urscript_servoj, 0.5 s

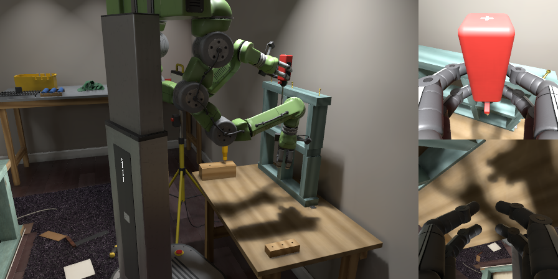R joints 20 -27 55 80 141 136 -109, 417 -267 226, 8 19 -98, -75 -64 -19, 20, tips 19 -19 147, 18 18 147, -18 18 146, -18 -18 146. L joints -57 -4 67 74 103 100 -89, 521 -158 580, 91 -11 -39, -12 -99 0, 35, tips 18 24 146, 18 -27 146, -18 -26 146, -18 25 146. Torso joints 688. Base. Camera -623 -1039 743, 60 73 -31, 77 -64 1
servoj([0.3534, -0.4725, 0.9564, 1.4023, 2.4657, 2.3742, -1.8956]) # right
rq_move(214) # right
set_thumb([0.019, -0.019, 0.147]) # right
set_index([0.018, 0.018, 0.147]) # right
set_middle([-0.018, 0.018, 0.146]) # right
set_ring([-0.018, -0.018, 0.146]) # right
servoj([-1.0021, -0.0757, 1.1682, 1.2947, 1.8013, 1.7496, -1.5516]) # left
rq_move(184) # left
set_thumb([0.018, 0.024, 0.146]) # left
set_index([0.018, -0.027, 0.146]) # left
set_middle([-0.018, -0.026, 0.146]) # left
set_ring([-0.018, 0.025, 0.146]) # left
set_torso([0.688])
set_base([0.000, 0.000, 0.0000])

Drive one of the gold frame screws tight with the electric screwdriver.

servoj([0.3531, -0.4735, 0.9567, 1.4033, 2.4658, 2.3743, -1.8954]) # right
set_thumb([0.019, -0.018, 0.147]) # right
servoj([-0.9101, 0.2272, 1.1545, 1.1155, 2.2534, 1.6116, -1.7947]) # left
rq_move(214) # left
set_thumb([0.018, -0.004, 0.133]) # left
set_index([0.018, 0.014, 0.126]) # left
set_middle([-0.018, 0.014, 0.126]) # left
set_ring([-0.018, -0.015, 0.126]) # left
set_base([0.000, 0.000, 0.0002])
